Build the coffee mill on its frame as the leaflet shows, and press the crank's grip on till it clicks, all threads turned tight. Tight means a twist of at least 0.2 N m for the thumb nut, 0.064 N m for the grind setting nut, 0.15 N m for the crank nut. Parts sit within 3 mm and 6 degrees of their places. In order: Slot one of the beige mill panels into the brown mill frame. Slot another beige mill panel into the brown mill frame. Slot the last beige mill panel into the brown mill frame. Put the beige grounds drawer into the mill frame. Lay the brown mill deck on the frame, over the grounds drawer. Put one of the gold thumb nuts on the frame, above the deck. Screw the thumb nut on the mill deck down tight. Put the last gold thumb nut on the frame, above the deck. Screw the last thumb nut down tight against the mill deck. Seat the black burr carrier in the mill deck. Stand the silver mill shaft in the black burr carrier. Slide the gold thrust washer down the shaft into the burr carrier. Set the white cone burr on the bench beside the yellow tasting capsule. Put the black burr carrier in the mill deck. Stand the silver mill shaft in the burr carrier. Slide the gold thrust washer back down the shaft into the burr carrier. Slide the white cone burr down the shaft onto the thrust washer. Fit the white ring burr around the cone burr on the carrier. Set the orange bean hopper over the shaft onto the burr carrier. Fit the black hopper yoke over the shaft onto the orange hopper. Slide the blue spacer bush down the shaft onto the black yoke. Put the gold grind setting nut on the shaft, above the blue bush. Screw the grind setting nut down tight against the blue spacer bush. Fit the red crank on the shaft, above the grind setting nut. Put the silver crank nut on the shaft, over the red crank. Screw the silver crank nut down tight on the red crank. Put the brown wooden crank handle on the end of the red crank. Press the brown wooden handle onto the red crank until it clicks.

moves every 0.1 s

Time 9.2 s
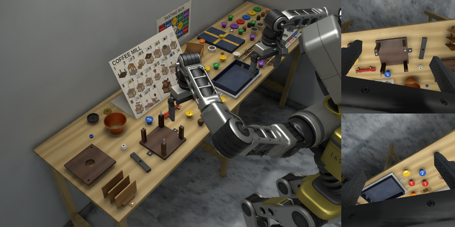C545 R587701508500600500413500450110e655659529 L510710460500600500413500451110e534667393

hold
hold
L498500500501500501500
L496500500501501502500
L495500500502502502500
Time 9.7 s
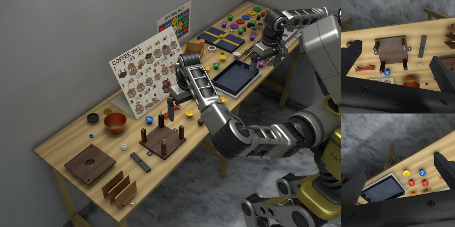C545 R587701508500600500413500450110e655659529 L509710460498600501412499452110e534668393

L493499500504502503500
L490499500505503505500e502504493
L487499500505504506500e503503493
L485498500505504507500e501505493
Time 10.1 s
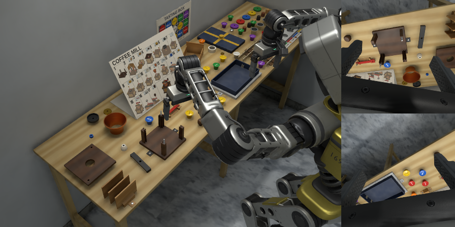C545 R587701508500600500413500450110e655659529 L505709460491599509410496456110e535670390

L483498500506504508500e500508491
L482497501507506509500e501510490
L480496501507507511500e501511490
L479495502507507512500e500512490
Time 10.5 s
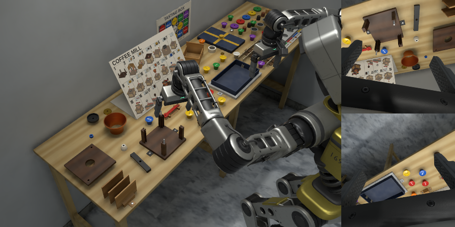C545 R587701508500600500413500450110e655659529 L496708461478595521408487463110e535674386

L478494502507508513500e500513490
L476492503507509515500
L476490504507509516500
L476488505507510518500
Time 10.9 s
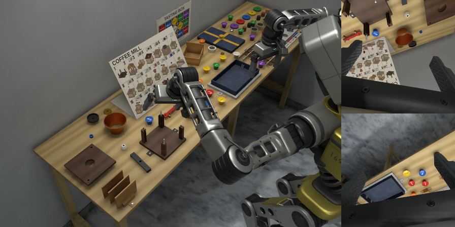C545 R587701508500600500413500450110e655659529 L486704463462585535408470474110e535680382

L476486507507511519500e497520492
L476483508506511521500e495521495
L478480510505512523500e496519496
L480476512504512524500e495521497
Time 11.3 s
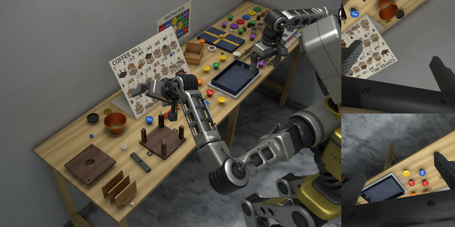C545 R587701508500600500413500450110e655659529 L476696467444566551419443486110e533689379

L483473513504512526500e494520500
L484470515504511528500e494519501
L484470516505507528500e493519503
L484476518509502524500e494516503
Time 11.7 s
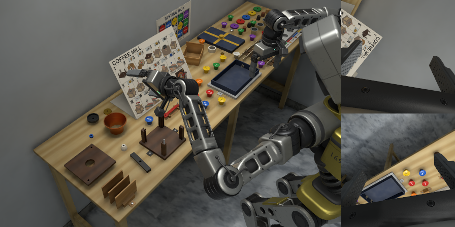C545 R587701508500600500413500450110e655659529 L469683474431535563447416489110e530698380

L488481521513501521500e495514503
L495483524514503520500e494513505
L506483529513507520500e493512507
L516483533512511519500e493510507
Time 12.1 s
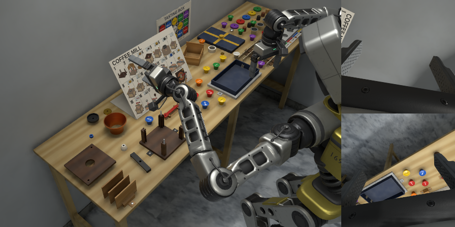C545 R587701508500600500413500450110e655659529 L469676485431500572472408474110e528703382

L523487535513516514500
L522494530516520503500
L519502523518523491500e501498500
L517508516516525484500e502495498
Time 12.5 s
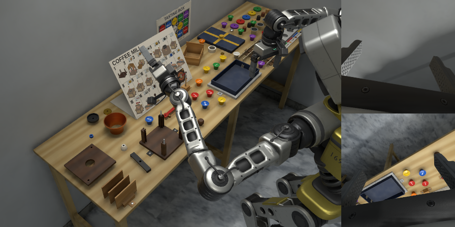C545 R587701508500600500413500450110e655659529 L478674497455481587460417462110e526705384

L519513513512527481500
L523514510508528481500e501494499
L528513507504528486500e500496501
L534511504498527496500e500499500
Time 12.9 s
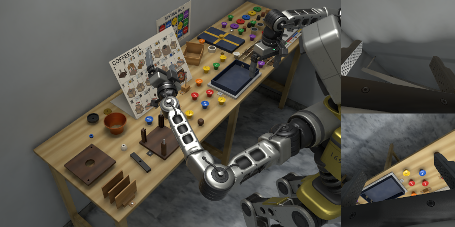C545 R587701508500600500413500450110e655659529 L489680501489480597429433478110e527703384

L537510501494524506500e499501501
L536515498490522511500e498503502
L531523495486520512500e498504502
L524532492481517512500e498504502
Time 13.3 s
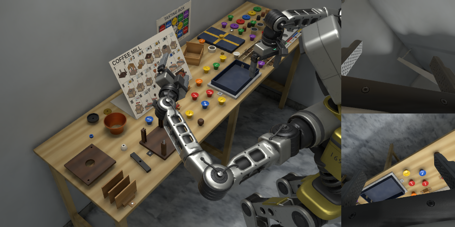C545 R587701508500600500413500450110e655659529 L503688499522498597439421513110e526704384

L518539488478514510500e498503502
L511543484476511509500e498502502
L503545480474508508500e498502502
L496545477472504506500e497503503
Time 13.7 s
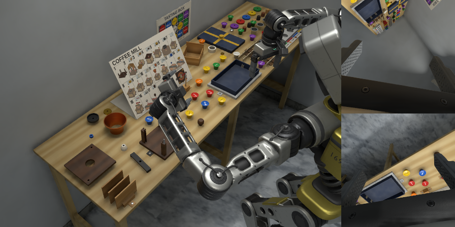C545 R587701508500600500413500450110e655659529 L507707492534537587454426549110e526705385

L490543473472501505500e497503503
L486539470472498505500e498502503
L483536467472496505500e497501503
L481532465473494505500e497502502
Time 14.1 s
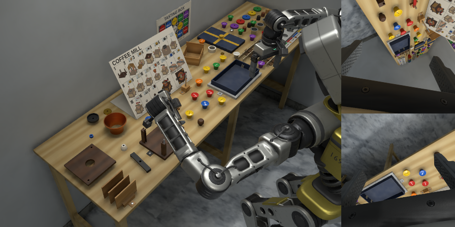C545 R587701508500600500413500450110e655659529 L500724478527571565456449574110e525706386

L480527464474492504500e498502502
L480522464476490504500e498501502
L481518465477489503500e499501502
L482514465479488503500e498501501
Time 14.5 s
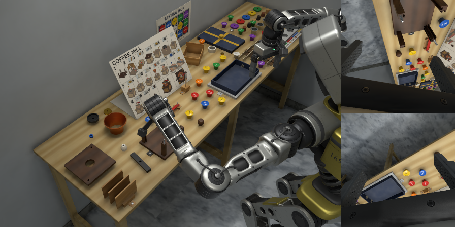C545 R587701508500600500413500450110e655659529 L491733462514591538446475580110e524706387

L483510467481488503500
L485507469483489503500
L487504472484490503500
L489502475486490503500
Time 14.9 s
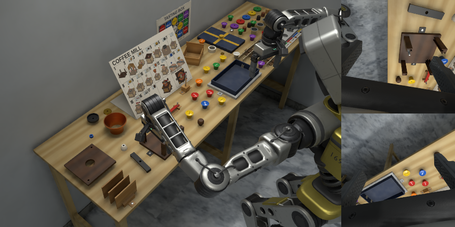C545 R587701508500600500413500450110e655659529 L485735449505599516434491574110e524706387

L492501478489491503500
L494500481491492502500
L495500485492493501500
L496500489494495501500
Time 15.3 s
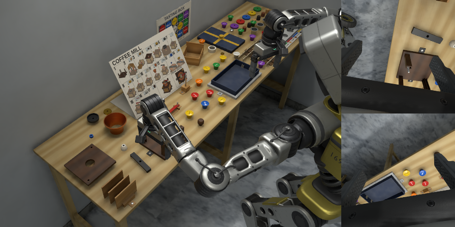C545 R587701508500600500413500450110e655659529 L482736442501600503425499567110e524706387

L497500492496497501500
L499499495498498501500
L499499499499499500500
L500500500
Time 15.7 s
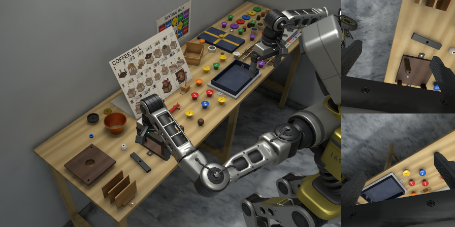C545 R587701508500600500413500450110e655659529 L481735440500600500424500565110e524706388

hold
hold
L494505496500500500460
L486510490500500500460
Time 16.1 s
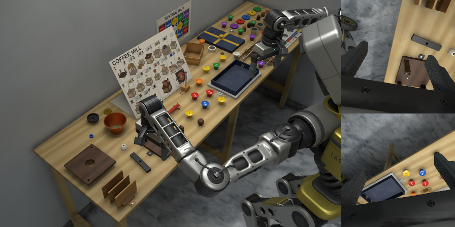C545 R587701508500600500413500450110e655659529 L479737439500600500424500565078e524706388

L475518482500500500460
L467524476500500500460
L463528473500500501469
L462530473500500501500
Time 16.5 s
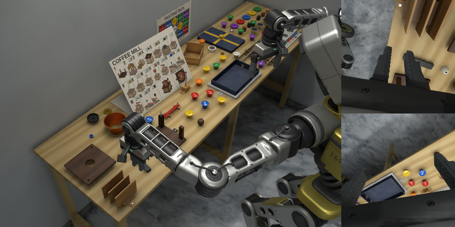C545 R587701508500600500413500450110e655659529 L465747428500600500424500565022e523706388

L464531474
L467531477
L477527483
L487520491
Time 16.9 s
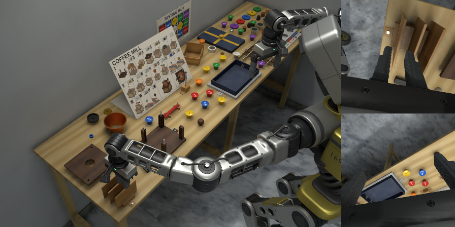C545 R587701508500600500413500450110e655659529 L453760420500600500424500565022e520708394

L494510496
L498503499
hold
hold
L500507501
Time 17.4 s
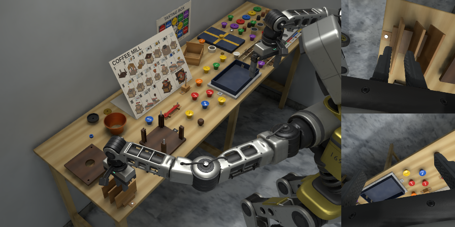C545 R587701508500600500413500450110e655659529 L452761419500600500424500565022e520708395

L501515501
L501519501
L500519500
L500515500
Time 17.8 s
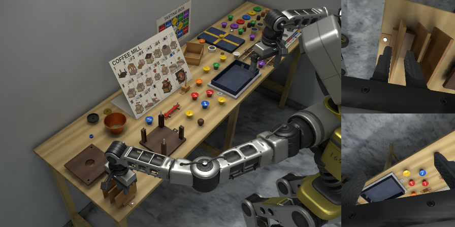C545 R587701508500600500413500450110e655659529 L452769420500600500424500565022e520709395

L500511500
L500506500
hold
hold
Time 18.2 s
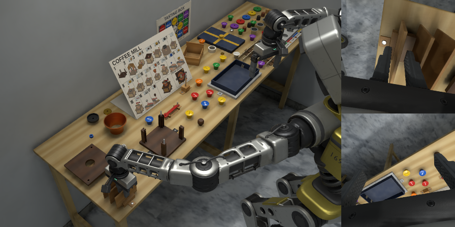C545 R587701508500600500413500450110e655659529 L452772420500600500424500565022e520709395

L500499500500500500478
hold
L500500500
hold
hold
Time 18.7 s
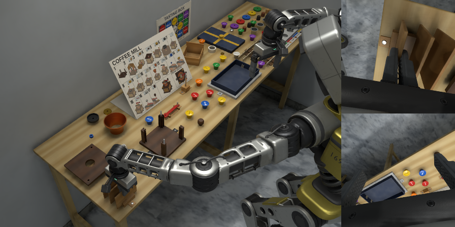C545 R587701508500600500413500450110e655659529 L452772420500600500424500565004e520709395

hold
L500492500
L500483500
L501474501500504500500
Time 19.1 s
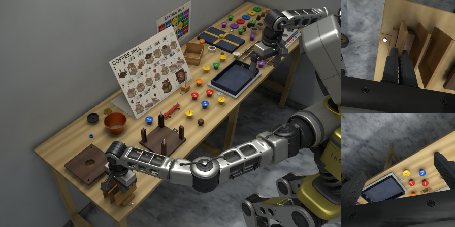C545 R587701508500600500413500450110e655659529 L452767420500600500424500565004e520709395

L501467503500509500500
L503459510500516500500
L507455520500522500500
L511460532499528500500
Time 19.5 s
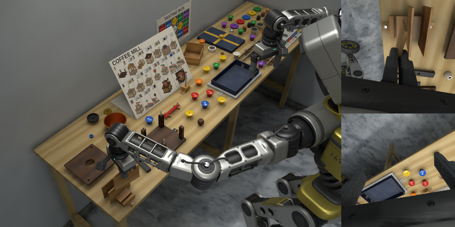C545 R587701508500600500413500450110e655659529 L454749426500600500445500583004e519708396

L514470541499532500500
L517481548500534499500
L518490552501535499500
L518496554501536500500
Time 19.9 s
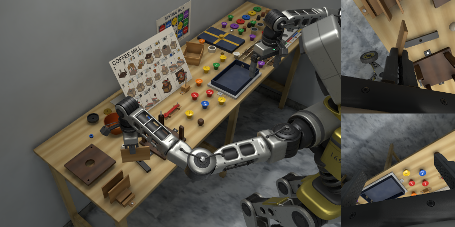C545 R587701508500600500413500450110e655659529 L462741447500600500494500600004e517708403

L518500554500536500500
L519504555500535500500
L519507556500534500500e493501528
L519510554500530500500e495501530
